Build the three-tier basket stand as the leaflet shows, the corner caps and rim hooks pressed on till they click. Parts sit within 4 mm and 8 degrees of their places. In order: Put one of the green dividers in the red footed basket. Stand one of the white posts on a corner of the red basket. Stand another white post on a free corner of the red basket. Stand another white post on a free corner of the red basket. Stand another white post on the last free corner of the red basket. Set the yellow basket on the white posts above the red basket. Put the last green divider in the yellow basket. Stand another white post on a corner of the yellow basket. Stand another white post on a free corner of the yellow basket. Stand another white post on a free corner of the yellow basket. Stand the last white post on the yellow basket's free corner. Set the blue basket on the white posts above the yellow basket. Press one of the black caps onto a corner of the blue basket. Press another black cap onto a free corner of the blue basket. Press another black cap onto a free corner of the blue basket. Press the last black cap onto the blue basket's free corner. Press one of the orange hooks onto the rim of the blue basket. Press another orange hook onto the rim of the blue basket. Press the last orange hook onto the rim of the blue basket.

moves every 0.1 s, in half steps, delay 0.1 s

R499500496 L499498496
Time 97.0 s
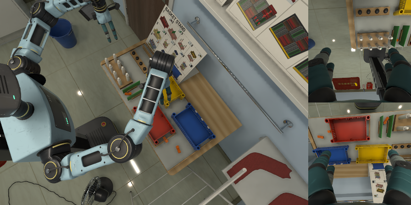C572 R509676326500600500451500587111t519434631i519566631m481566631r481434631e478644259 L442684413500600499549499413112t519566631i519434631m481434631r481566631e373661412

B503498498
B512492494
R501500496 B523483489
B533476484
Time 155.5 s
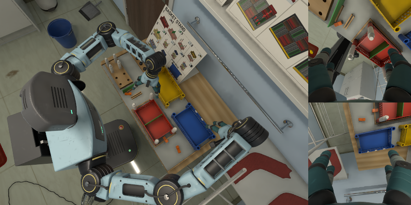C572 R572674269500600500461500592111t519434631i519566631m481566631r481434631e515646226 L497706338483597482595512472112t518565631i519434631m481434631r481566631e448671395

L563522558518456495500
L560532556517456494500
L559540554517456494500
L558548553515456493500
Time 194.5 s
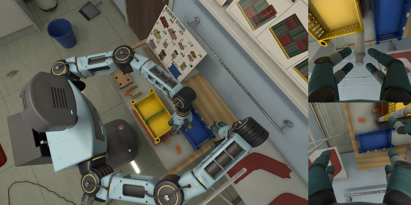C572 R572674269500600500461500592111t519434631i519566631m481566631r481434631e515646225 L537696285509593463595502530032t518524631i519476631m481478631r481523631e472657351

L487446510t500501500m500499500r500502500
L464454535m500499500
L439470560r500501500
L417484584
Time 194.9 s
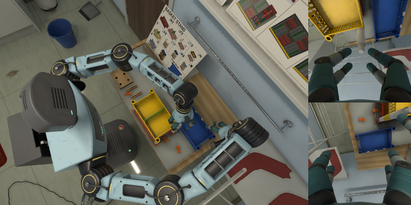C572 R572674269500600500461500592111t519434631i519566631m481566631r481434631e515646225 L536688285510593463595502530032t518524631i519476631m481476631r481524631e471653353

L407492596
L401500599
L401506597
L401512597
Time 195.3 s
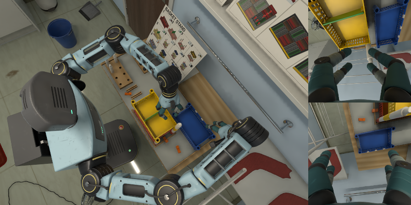C572 R572674270500600500461500592111t519434631i519566631m481566631r481434631e515646225 L520685302511592463595501531033t518525631i519476631m481476631r481525631e462653376

L401516597
L403522598
L403524598
L404528596
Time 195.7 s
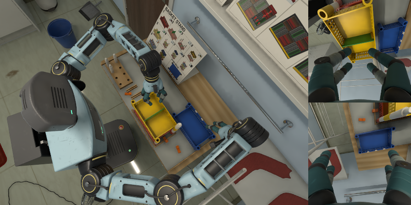C572 R572674269500600500461500592111t519434631i519566631m481566631r481434631e515646225 L503688320511592463595501531033t518525631i519476631m481476631r481525631e446657394

L403532595501500501500
L404536594
L405538592
L407542591
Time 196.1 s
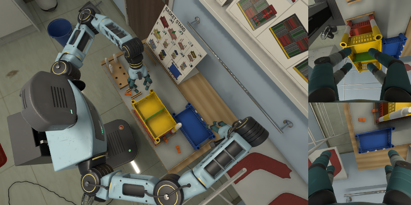C572 R572674270500600500461500592111t519434631i519566631m481566631r481434631e515646226 L486693337512592463595500531033t518525631i519476631m481476631r481525631e425663406

L407544591
L408548589
L408550589
L410554588
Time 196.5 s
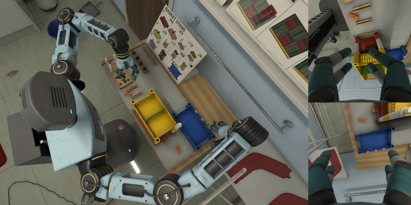C572 R572674270500600500461500592111t519434631i519566631m481566631r481434631e515646226 L472700352512592463595500531033t518525631i519476631m481476631r481525631e398668409

L411558586
L414562584e385506450
L415566582e397506445
L418572582e414504445
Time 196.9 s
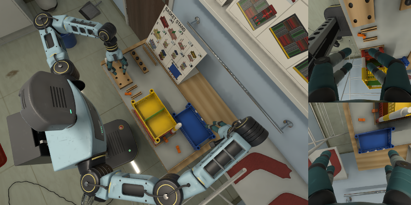C572 R572674270500600500461500592111t519434631i519566631m481566631r481434631e515646226 L455712370512592463595500531033t518525631i519476631m481476631r481525631e373669401

L421576576503500500500e430496446
L433578563e453494460
L449576548e470496474
L469574529
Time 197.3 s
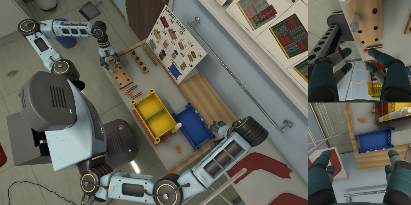C572 R572674270500600500461500592111t519434631i519566631m481566631r481434631e515646226 L443723382512592463595500531033t518525631i519476631m481476631r481525631e359669391

L485570510
L494558500
L497542497
L497522497
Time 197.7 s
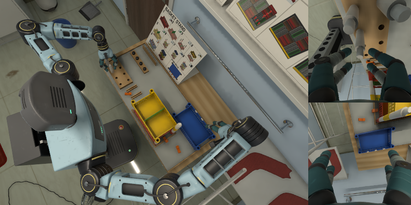C572 R572674270500600500461500592111t519434631i519566631m481566631r481434631e515646226 L438738387512592463595500531033t518525631i519476631m481476631r481525631e358668391

hold
hold
L499498499
hold
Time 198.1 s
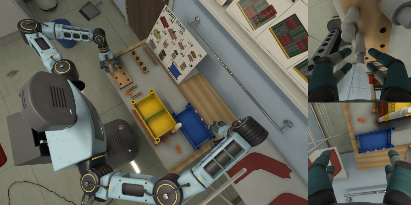C572 R572674270500600500461500592111t519434631i519566631m481566631r481434631e515646226 L437741387512593464595500531033t518525631i519476631m481476631r481525631e359668391

hold
hold
L500498497
L501498496
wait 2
L500500497
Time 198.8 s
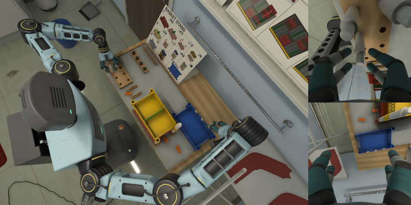C572 R572674270500600500461500592111t519434631i519566631m481566631r481434631e515646226 L438741387512593464595500531033t518525631i519476631m481476631r481525631e359668392

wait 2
Lt500490500i500505500m500510500r500490500
L499498499
Lt500496500i500505500m500505500r500495500
Lt500496500i500505500m500504500r500496500
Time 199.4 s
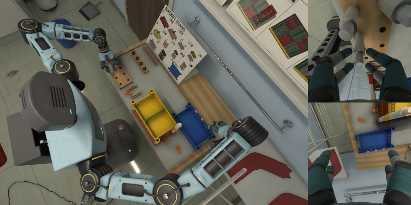C572 R572674270500600500461500592111t519434631i519566631m481566631r481434631e515646226 L438741387512593464595500531023t518518631i519479631m481482631r481519631e359668392

Li500505500
Lt500497499i500505498m500505498r500495498
Lt500491496i500516494m500515494r500485494
Lt500485493i500525488m500523488r500477488
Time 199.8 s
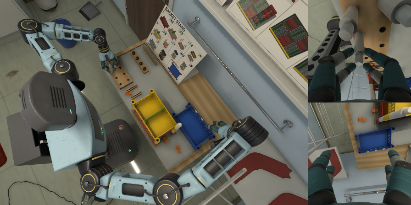C572 R572674270500600500461500592111t519434631i519566631m481566631r481434631e515646226 L438741387512593464595500531018t518516631i519482631m481485631r481515631e359668392

L499490499t500486494i500522490m500518491r500482491
L499476499m500512495r500488495
L499452496500502500500t500488495i500520491m500510495r500490495
L501428493t500488496i500520492m500510496r500490496
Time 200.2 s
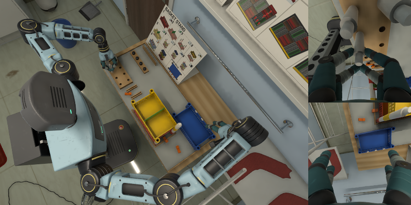C572 R572674270500600500461500592111t519434631i519566631m481566631r481434631e515646226 L438739387512593464595500531016t518515630i519483631m481494627r481506627e359668391

L508406483500506500500t500489496i500519493m500509496r500491496e496510499
L516392469500508500500i500518493m500508496r500492496
L527388449500510500500t500490497i500517494m500507497r500493497
L537394433499510501500t500491497i500515494m500506497r500494497
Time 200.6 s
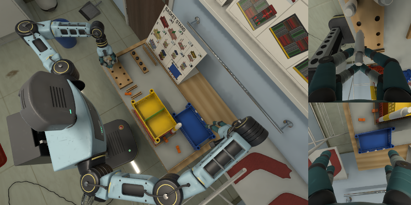C572 R572674270500600500461500592111t519434631i519566631m481566631r481434631e515646226 L439724385511593464596499529016t518515630i519483631m481494628r481506628e358669390

L545402421499512501500m500505498r500495498
L551412413499512501500t500492497i500513495m500504498r500496498
L555422406500514500500t500493498i500512496m500503499r500497499
L558428400499514499500i500511496m500502499r500498499
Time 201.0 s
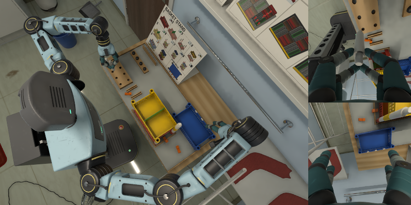C572 R572674270500600500461500592111t519434631i519566631m481566631r481434631e515646226 L447706372508593465598500522016t518515630i519483631m481494628r481506628e368669398

L559436396499514499500t500494498
L562442393497514500500i500510496m500501499r500498499
L563448389497514500500i500509497r500499500
L564454387497514500500t500494498m500501500e664468506
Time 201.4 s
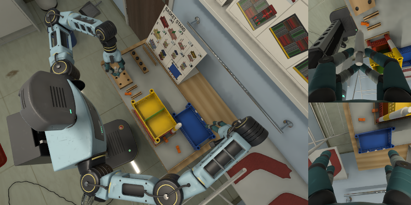C572 R572674270500600500461500592111t519434631i519566631m481566631r481434631e515646226 L458694354505593465599500514017t518516631i519483631m481493628r481507628e391667408

L566460386499514499500e660462487
L564466384499514499500e654462470
L564470384497514497500e643462455
L566476383497514497500
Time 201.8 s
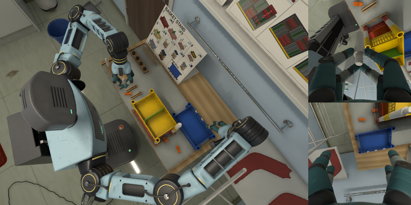C572 R572674270500600500461500592111t519434631i519566631m481566631r481434631e515646226 L470686335501594465600501504017t518516631i519483631m481493629r481507629e421660407

L567480384497514497500t500495498i500509497m500501499r500499499
L566484383499514499500i500508497r500500499
L567490384499514499500m500500499
L566494383497514497500t500494498i500509496m500501499r500499499
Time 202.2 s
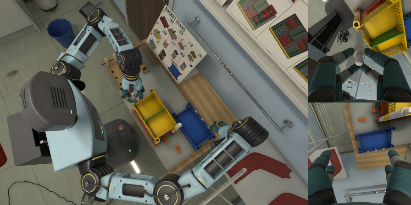C572 R572674269500600500461500592111t519434631i519566631m481566631r481434631e515646226 L480683317498593464600501496017t518516631i519483631m481493628r481507629e444654395

L569500383497512497500t500492497i500513495m500504498r500495498
L567504384497512497500t500491497i500515494m500507497r500493497
L567510384497510497500t500490497i500516494m500508497r500492497
L566514386497510497500i500517494
